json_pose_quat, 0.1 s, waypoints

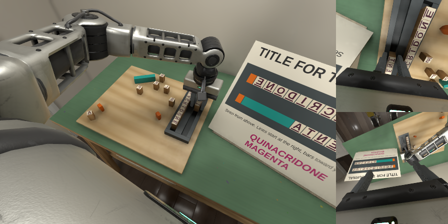R 402 28 463, 0 0 -100, 0 100 0, 110. L 470 138 51, 0 0 -100, -9 100 0, 28. Base. Head 32 53. Camera 103 39 496, 51 31 -80, 52 -85 0
{"right": {"position": [0.402, 0.028, 0.463], "rotation": [0.000, 0.000, -1.000, 0.000], "gripper": 0.110}, "left": {"position": [0.470, 0.138, 0.051], "rotation": [0.002, 0.046, -0.999, 0.000], "gripper": 0.028}, "base": [0.000, 0.000, 0.000], "head": [0.550, 0.932]}

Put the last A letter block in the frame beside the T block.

{"left": {"position": [0.466, 0.142, 0.071]}, "head": [0.545, 0.916]}
